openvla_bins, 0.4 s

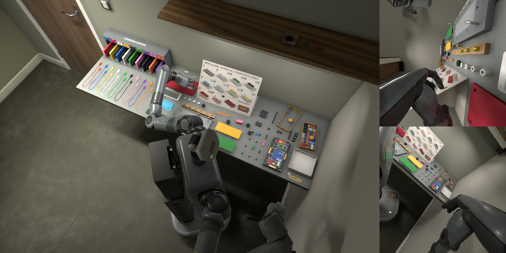R 325 380 1046, 9 67 74, 51 -66 54, 96, tips 17 -13 122, 29 106 123, 6 107 125, -18 107 121. L 17 -289 1760, 69 -5 72, -63 -53 56, 23, tips 17 -19 108, 26 -74 109, 6 -44 75, -13 -41 66. Base. Camera 2304, -8 -47 -88

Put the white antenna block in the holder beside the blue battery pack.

128 128 128 128 128 128 255 128 128 128 128 128 128 128 128 128 128 128 128 110 77 171 120 88 79 62 128 128 128 128 128 128 128 128 128 128 128 128 128 128 128
